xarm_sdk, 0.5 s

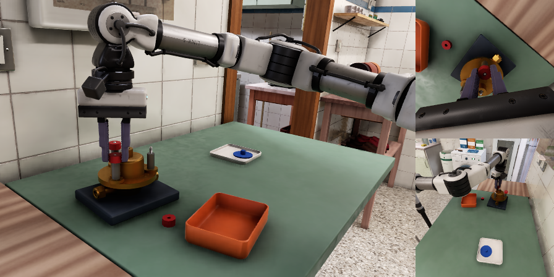R 768 250 976, 0 0 -100, 73 69 0, 23. Base. Camera 322 626 1183, 53 -80 -29, -83 -56 5
arm.set_servo_cartesian([768.4, 249.9, 975.8, 180.0, -0.1, 133.4])
arm.set_gripper_position(177)
base.move(0.0, 0.0, 0.0)

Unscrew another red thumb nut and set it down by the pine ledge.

arm.set_servo_cartesian([768.3, 249.9, 975.8, 179.6, -0.4, 199.6])
arm.set_gripper_position(0)
